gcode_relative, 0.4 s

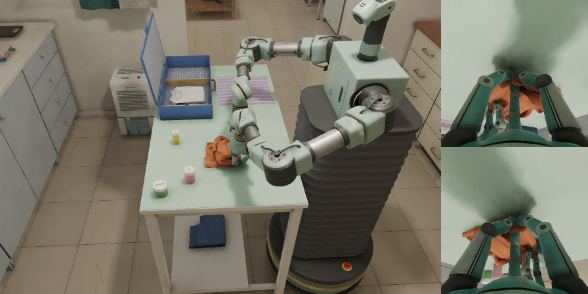R 462 -60 865, 7 13 -99, -51 86 8, 7, tips 0 -5 148, 9 8 149, -15 10 145. L 466 64 864, 7 -13 -99, 51 86 -8, 8, tips 0 8 147, 7 -8 148, -15 -8 146. Base. Camera 573 1094 1855, -3 -75 -66, -100 4 -1

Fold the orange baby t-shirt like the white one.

T1 G91 G1 X3.8 Y-0.4 Z28.9 A0.0 B0.0 C0.0 S0.0
T2 G91 G1 X4.4 Y-0.1 Z29.0 A0.0 B0.0 C0.0 S0.0
